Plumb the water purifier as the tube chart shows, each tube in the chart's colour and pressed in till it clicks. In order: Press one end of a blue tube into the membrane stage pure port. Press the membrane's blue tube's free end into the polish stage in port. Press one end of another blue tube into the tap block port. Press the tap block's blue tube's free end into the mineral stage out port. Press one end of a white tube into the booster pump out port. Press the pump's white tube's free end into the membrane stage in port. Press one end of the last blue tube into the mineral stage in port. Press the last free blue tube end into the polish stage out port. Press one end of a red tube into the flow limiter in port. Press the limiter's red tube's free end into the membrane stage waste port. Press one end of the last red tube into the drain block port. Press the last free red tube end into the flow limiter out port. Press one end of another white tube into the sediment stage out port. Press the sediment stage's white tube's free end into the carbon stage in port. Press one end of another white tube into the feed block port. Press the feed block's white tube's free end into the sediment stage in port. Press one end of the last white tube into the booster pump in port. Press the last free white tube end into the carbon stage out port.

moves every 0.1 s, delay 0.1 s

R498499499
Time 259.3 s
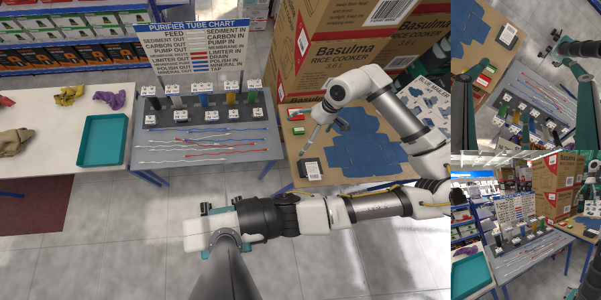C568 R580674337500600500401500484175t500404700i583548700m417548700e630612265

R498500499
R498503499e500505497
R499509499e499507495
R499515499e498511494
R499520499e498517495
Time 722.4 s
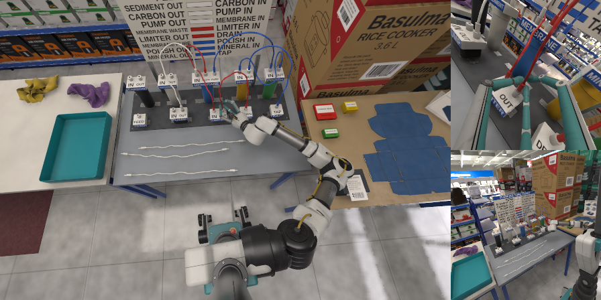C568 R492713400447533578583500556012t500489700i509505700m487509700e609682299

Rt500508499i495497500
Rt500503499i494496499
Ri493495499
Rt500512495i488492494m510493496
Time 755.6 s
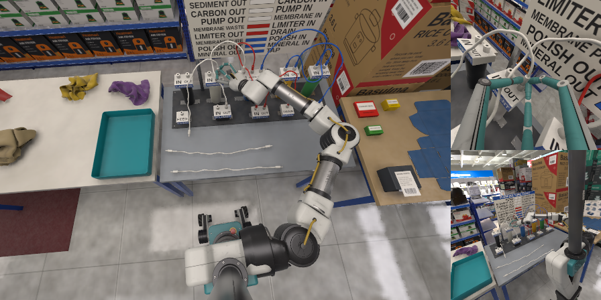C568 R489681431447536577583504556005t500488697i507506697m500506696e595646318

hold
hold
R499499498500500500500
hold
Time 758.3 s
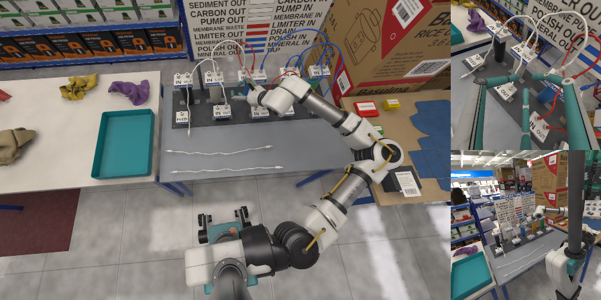C568 R510675393457562566589515544032t500477700i519511700m481511700e616636299

R444521471480508494500e448483542
R438523475482508494500e438484544
R436523477483508494500e435485541
R436524477483508493500
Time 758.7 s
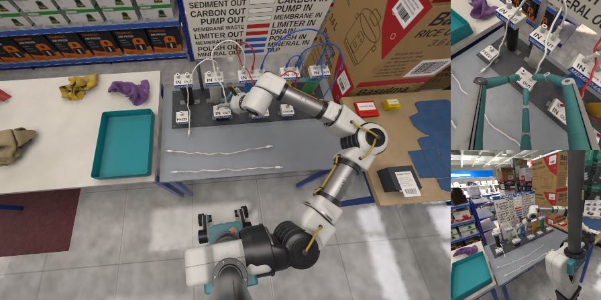C568 R495684381467579552593518532032t500477700i519511700m481511700e601631311

R437525478484509493500
R436524478484509493500
R436525478485509493500
R436525478485509493500
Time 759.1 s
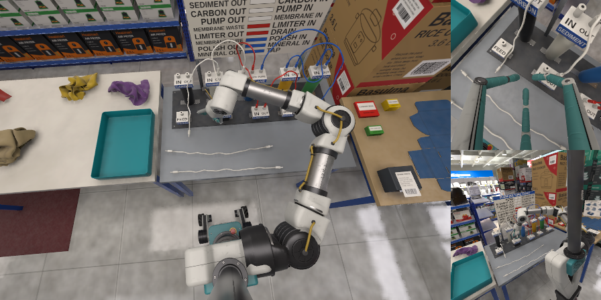C568 R475693373478590539597515519032t500477700i519511700m481511700e577627324

R437527478485509493500
R439529479486510492500
R450539483487510492500
R464550489488509492500
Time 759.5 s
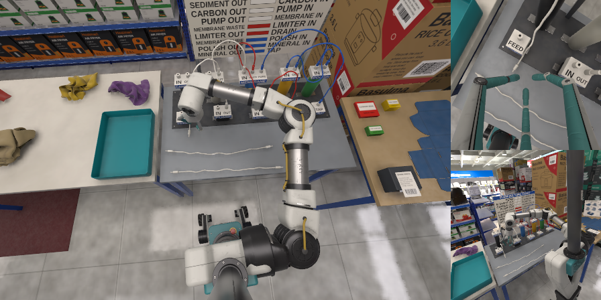C568 R456702366490597524599509506032t500477700i519511700m481511700e550630329

R479552495490507494500
R491547498492506495500
R496531499
R499516499
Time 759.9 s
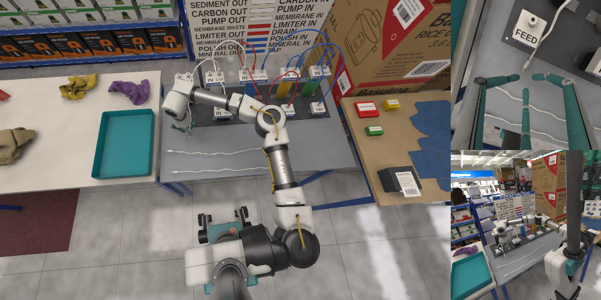C568 R448719362500599511600501496032t500477700i519511700m481511700e534639330

hold
hold
hold
R498507509497500500500
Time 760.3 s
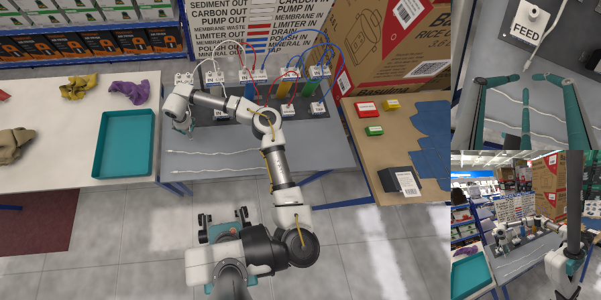C568 R448723362501600510600500495032t500477700i519511700m481511700e532642330

R497514518493499500500
R496523525491499501500
R496527525491499501500
R497526518494499501500
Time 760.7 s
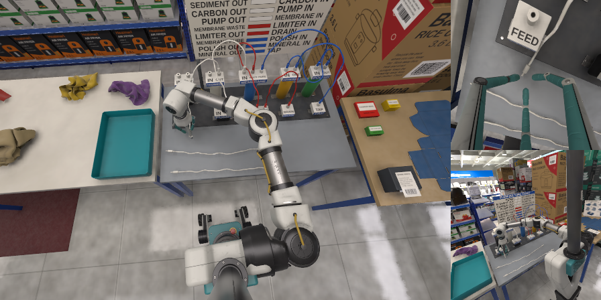C568 R447727367500600504600500495032t500477700i519511700m481511700e529646330

R498522509
R499514503499500500500
hold
hold
